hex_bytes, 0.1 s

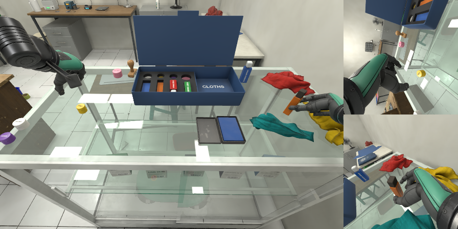R 443 365 408, -46 65 61, 80 0 60, 27, tips 15 17 124, 15 76 125, 6 43 75, -10 40 66, -21 39 60. L -318 285 409, -47 87 17, -36 -1 -93, 35, tips 15 -12 125, 15 -81 125, 6 -43 74, -10 -40 66, -22 -39 60. Base. Head 0 44. Camera 415, 0 71 70, 100 0 0

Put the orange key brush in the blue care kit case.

800800800800800800C8080181A8018017E6801800800800800800800800800800800800800800800800A10800800800800800800800800800800800800800800800800800800800800
